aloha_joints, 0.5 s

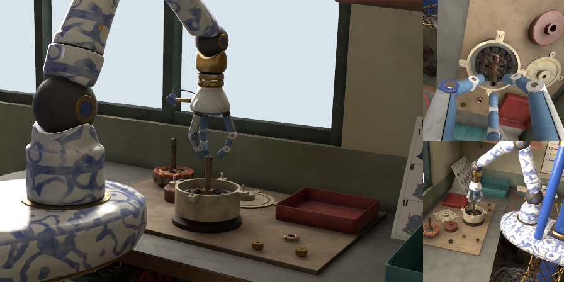R joints -18 18 -7 116 2 47 0, 449 84 180, 0 0 -100, 98 18 0, 38, tips 0 -27 146, 23 14 146, -23 13 146. Torso joints 558. Base. Camera -406 -1039 473, 60 78 -19, 80 -60 3
[-0.317, 0.313, -0.116, 2.016, 0.044, 0.816, -0.004, 0.27, 0.000, -0.027, 0.146, 0.023, 0.014, 0.146, -0.023, 0.013, 0.146, 0.558, 0.000, 0.000, 0.000]

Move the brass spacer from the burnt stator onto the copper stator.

[-0.336, 0.445, -0.139, 2.068, 0.093, 0.636, -0.044, 0.28, 0.000, -0.028, 0.147, 0.025, 0.014, 0.147, -0.024, 0.014, 0.147, 0.558, 0.000, 0.000, 0.000]
